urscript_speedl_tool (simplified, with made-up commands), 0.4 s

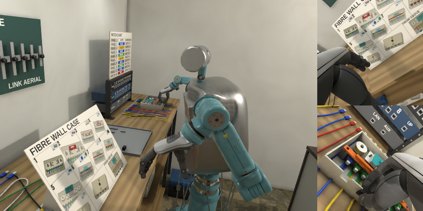R 81 524 1767, -2 100 3, -98 -3 17, 14, tips 15 31 124, 22 59 126, 4 61 126. L 48 375 549, 0 100 0, 100 0 -3, 96, tips 15 12 123, 21 -106 124, 4 -106 125. Base. Camera 574, 2 30 95, 100 -8 0

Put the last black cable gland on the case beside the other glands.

right: speedl(in_tool([0.000, 0.000, 0.000, 0.00, 0.00, 0.00]), a=5)
right: rq_move(196)
right: set_thumb([0.000, -0.006, 0.000])
right: set_index([0.000, 0.011, 0.000])
right: set_middle([0.000, 0.010, -0.003])
left: speedl(in_tool([0.000, 0.000, 0.000, 0.00, 0.00, 0.00]), a=5)
left: rq_move(0)
left: set_thumb([0.000, 0.000, 0.000])
left: set_index([0.000, 0.000, 0.000])
left: set_middle([0.000, 0.000, 0.000])
set_base([0.000, 0.000, 0.000])
